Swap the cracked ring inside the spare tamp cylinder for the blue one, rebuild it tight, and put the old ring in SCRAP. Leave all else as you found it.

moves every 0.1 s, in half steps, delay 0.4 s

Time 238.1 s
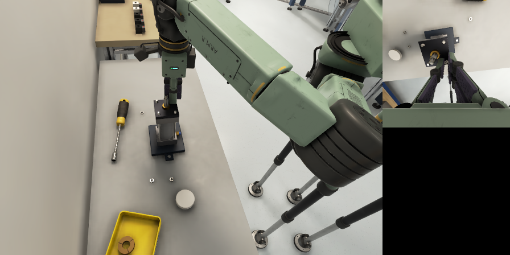C551 R496603359500600500516500599007e554562293

R501500503502616501500e503498499
R501500503500602500509e500500500
R501500503500520500500
R504500502500432500500
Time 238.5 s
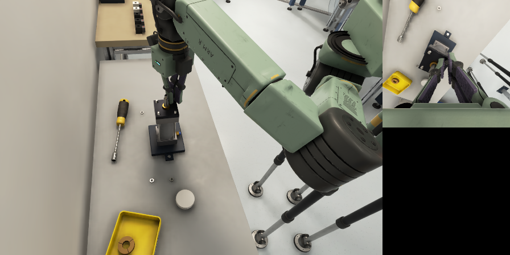C551 R495603359500600500588500548006e554562293

R502500501500390500500e524450506
R500498500500380500500e517462507
R498498499500380500500e510482503
R498500499500384500500e501502498
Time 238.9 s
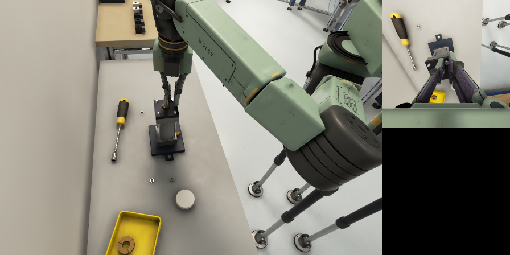C551 R495603359500600500599500511015e555559294

R501500498500384500500e501500498
R501500498500382500500e498504499
R500500500500382500500e501504498
R498502499500390500491e501502498
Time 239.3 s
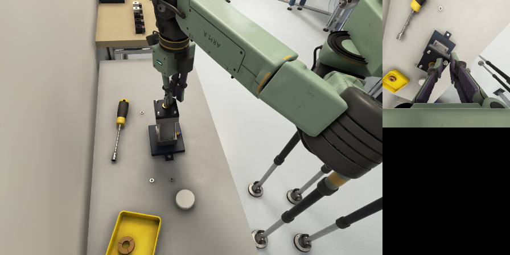C551 R495603359500600500554500584016e557554295

R499500497500430500500
R502500496500482500500
R501500498500542500500
R498500499500592500500
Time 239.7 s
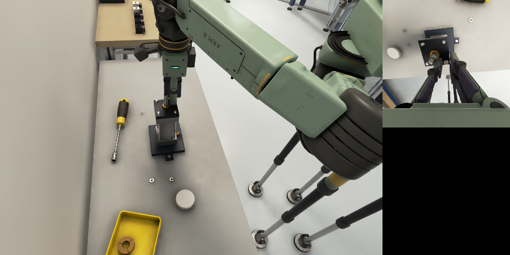C551 R495603359500600500470500595016e557554295

R497500501502614501500
R497500501502620501500e486532497
R497500501500622500500e488518501
R499500502499618502500e497502501
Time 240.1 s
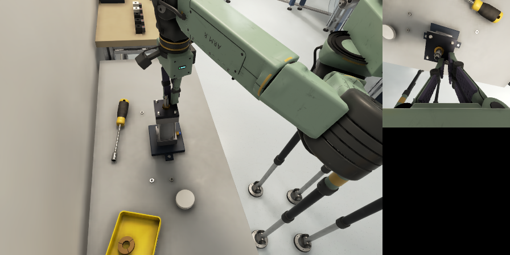C551 R496603359500600500473500596007e556557294

R499500502501620503500e497504501
R499500502502620501500e500500500
R499500502500618500500e497502501
R501500503500602500508e506486501
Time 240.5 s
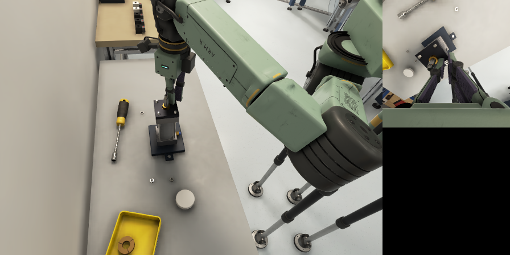C551 R495603359501600500558500582007e554562293

R501500503500518500500e516464504
R504500502500432500500
R502500501500390500500
R500500500500384500500e509480505
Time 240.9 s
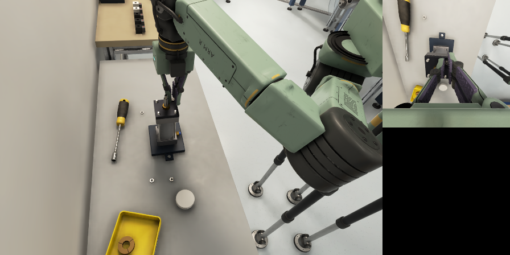C551 R495603359500600500600500507007e554561293

R498498499500382500500e500500500
R498500499500382500500e500502500
R499500497501384498500e501504498
R501500498501382498500e503496499
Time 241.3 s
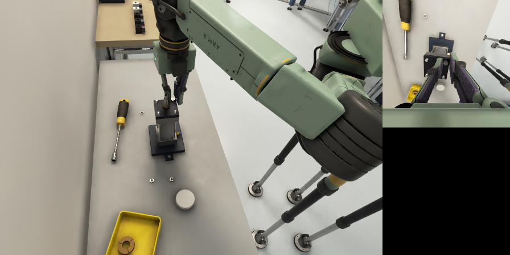C551 R496603359500600500585500552015e558553295

R500500500500382500500e501500498
R501500498500390500492e504494500
R501500498500430500500e503498499
R501500498500474500500
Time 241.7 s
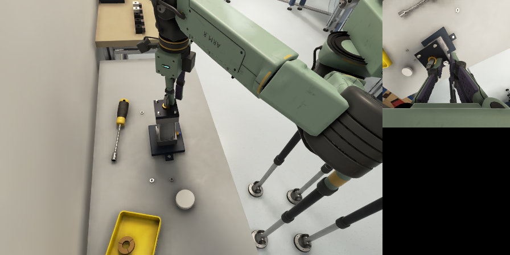C551 R495603359500600500513500599015e558553295

Re496510498
R498500499500500500500
hold
R498500499500500500497
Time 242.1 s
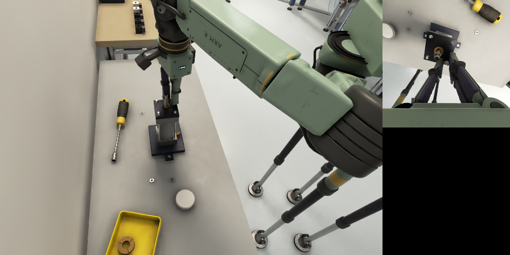C551 R496603359500600500452500588011e558553295

hold
hold
R498500499499550502500
R497500501499600502500
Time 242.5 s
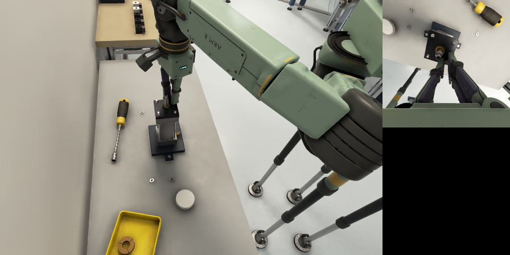C551 R496603359500600500450500586007e558554294

R497500501500618500500
R497500501502618501500e486528497
R497500501502618501500e494514499
R499500502501618503500e499500502
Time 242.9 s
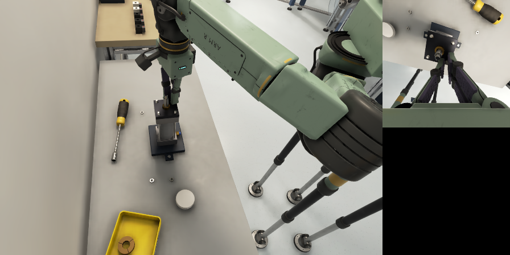C551 R496603359500600500473500596007e556558294

R499500502499618502500e497504501
R498500504500620500500e497502501
R501500503500618500500e497504501
R501500503502604501509e506486501
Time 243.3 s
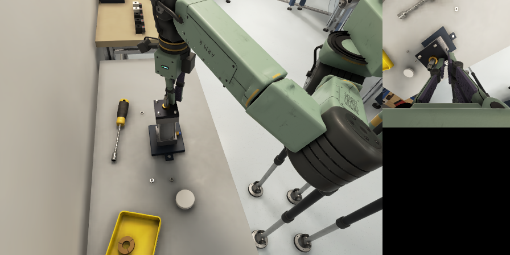C551 R495603359500600500558500582006e554562293

R501500503500520500500e516464504
R504500502500432500500
R502500501500390500500
R499500497500382500500e510480503
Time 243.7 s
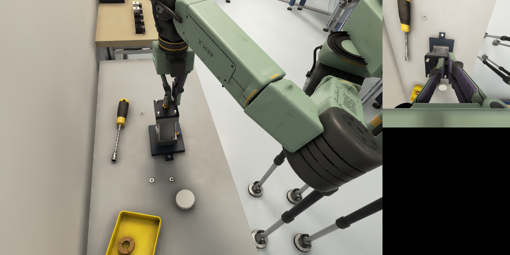C551 R495603359500600500600500507007e554561293

R499498497500384500500e501500498
R498500499503382499500e501500498
R500500500502382501500e501502498
R500500500500382500500e502496501
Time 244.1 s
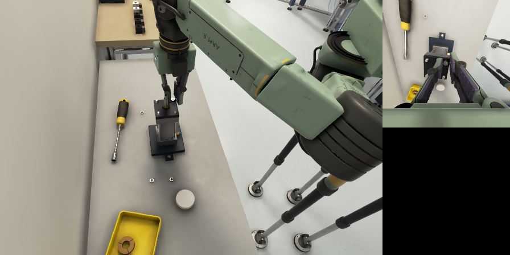C551 R496603359500600500585500553016e558553295

R500500500501382498500e497502501
R499500497501388498491e504494502
R501500498500430500500
R502500496500482500500
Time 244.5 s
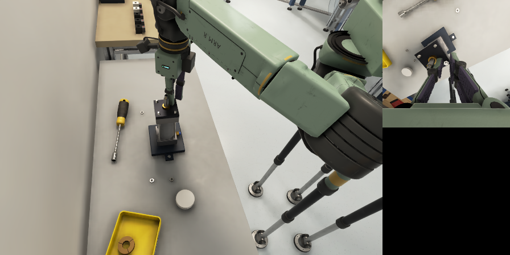C551 R496603359500600500514500599015e558553295

R501500498500544500500
R498500499500594500500
R497500501499616502500
R497500501499618502500
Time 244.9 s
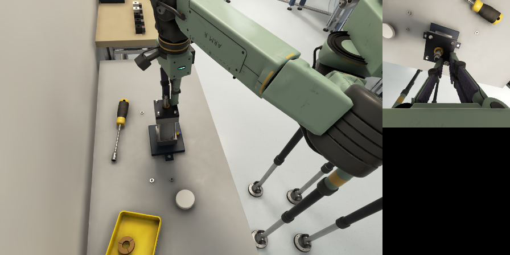C551 R496603359500600500451500587009e559552295

R497500501500618500500e488524498
R499500502500620500500e492516498
R499500502502618501500e500500500
R499500502502618501500e500502500
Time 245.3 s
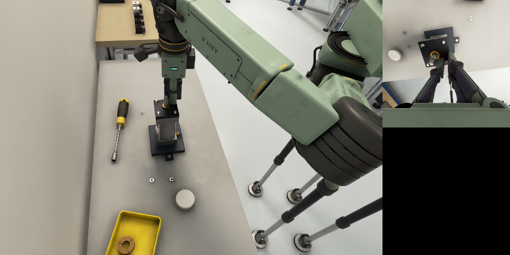C551 R496603359500600500517500599007e555561293

R501500503500616500500e502496501
R501500503500602500508e496500503
R501500503500520500500
R502500501500432500500
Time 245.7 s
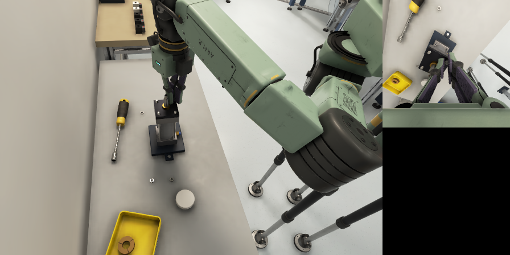C551 R495603359500600500588500548007e554562293

R502500501500388500500
R500498500500384500500
R500500500500380500500e512478504
R498500499502380501500e504494500
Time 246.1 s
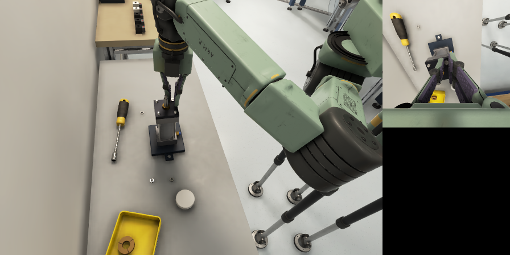C551 R495603359500600500599500512015e555559294

R498500499502384501500e503500499
R501500498501384498500e500502500
R501500498501384498500e502498501
R499500497500392500492e496506498
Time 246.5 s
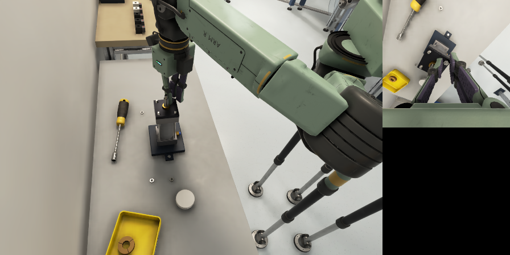C551 R496603359500600500563500578015e557554295

R501500498500428500500e496512495
R503500499500478500500
R501500498500544500500
R498500499500594500500
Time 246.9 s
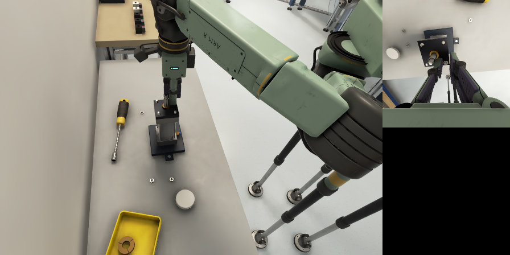C551 R495603359500600500481500598015e558553295

R497500501500616500500
R497500501499616502497e489520499
R497500501499618502500e494514499
R499500502500618500500e500500500
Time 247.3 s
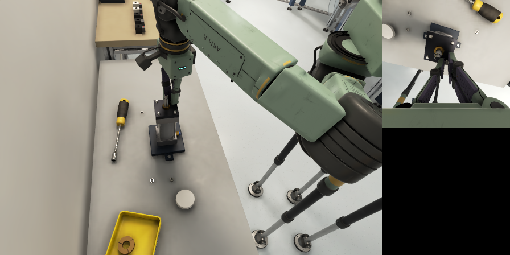C551 R496603359500600500474500597007e556559293

R499500502500618500500e500500500
R499500502502618501500e502494501
R501500503500620500500e497502501
R501500503500604500509e504490502
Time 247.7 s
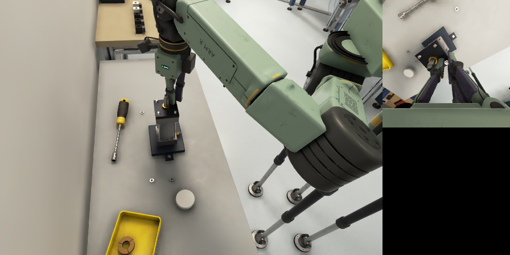C551 R495603359500600500548500588007e554563293

R501500503500520500500
R502500501500432500500
R502500501500390500500
R500500500501382498500e514472503
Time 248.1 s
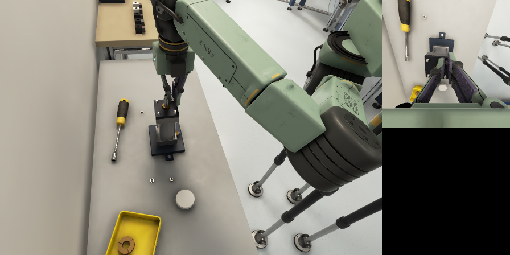C551 R495603359500600500599500517006e554562293

R500500500502384501500e508486502
R499500497500380500500e501502498
R501500498500380500500e498504499
R498500499500382500500e500500500
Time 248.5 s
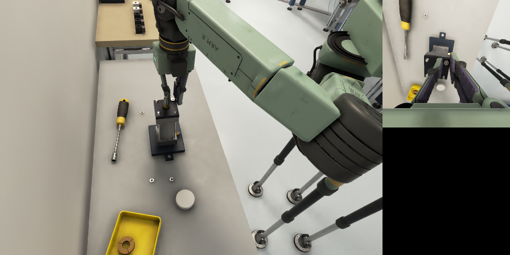C551 R496603359500600499585500552016e557554295

R498500499500382500500e498504499
R501500498500390500491e503498499
R501500498500430500500
R502500496500472500500
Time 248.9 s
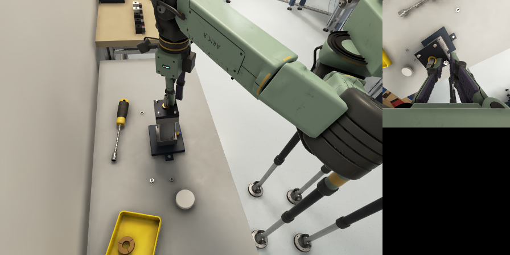C551 R495603359500600500513500599015e558554295

hold
R498500499500500500500
hold
hold
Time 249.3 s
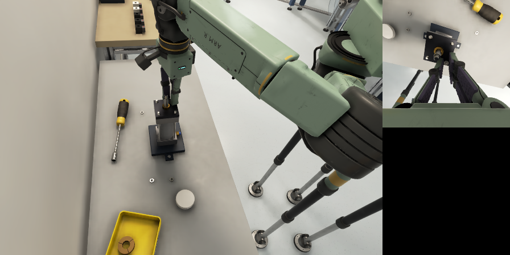C551 R496603359500600500452500588009e558553295

R498500499500550500500
R498500499500600500500
R497500501500616500500
R497500501501618503500
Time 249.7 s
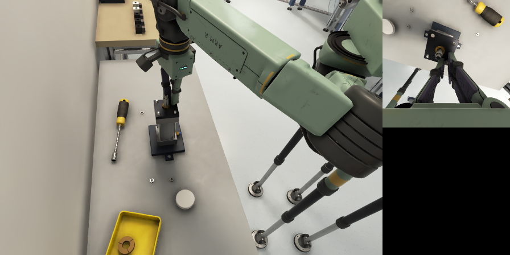C551 R496603359500600500450500586007e558553295

R497500501502618501500e492520498
R499500502500620500500e497504501
R499500502499618502500e499496502
R499500502502618501500e497502501
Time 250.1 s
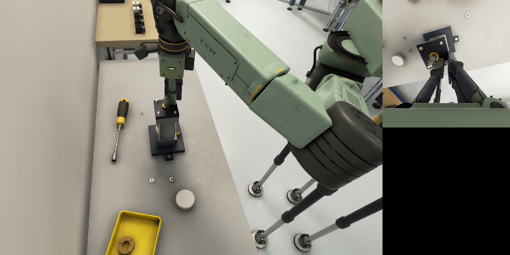C551 R496603359500600500527500596007e554562293

R499500502500618500500e500498500
R501500503500600500508
R501500503500518500500
R502500501500432500500
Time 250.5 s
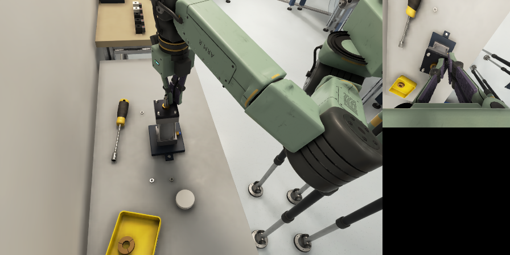C551 R495603359500600500593500538007e554562293

R503500499500392500500
R500500500502380501500
R498500499502384501500e513472505
R500500500501382498500e509482505
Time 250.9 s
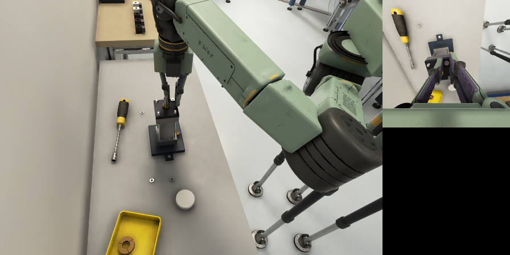C551 R495603359500600500598500521015e554560294

R500500500501384498500e500500500
R501500498500384500500e501502498
R501500498500382500500e501502498
R499500497500392500492e500500500
